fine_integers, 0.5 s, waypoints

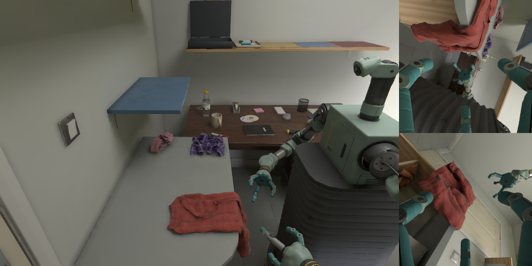R 365 -69 725, 34 93 -10, -26 20 94, 110, tips 0 -63 147, 55 32 147, -54 31 147. L 376 268 828, 36 -87 -34, 73 3 69, 110, tips 0 63 147, 55 -31 147, -54 -31 147. Base. Camera 600 808 1543, 6 -88 -48, -100 -5 -2
36480,-6865,72486,305,20506,17500,11040,0,-6349,14678,5480,3155,14675,-5449,3135,14690,37643,26812,82793,16229,10413,-2420,10999,0,6322,14674,5474,-3139,14711,-5433,-3125,14706,0,0,0

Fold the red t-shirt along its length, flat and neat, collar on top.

36982,-6836,69567,-76,20203,17353,11095,0,-6390,14660,5508,3184,14671,-5488,3145,14686,38841,27056,70313,14600,8292,-2551,11043,0,6328,14671,5527,-3184,14724,-5468,-3135,14702,1,-3,0
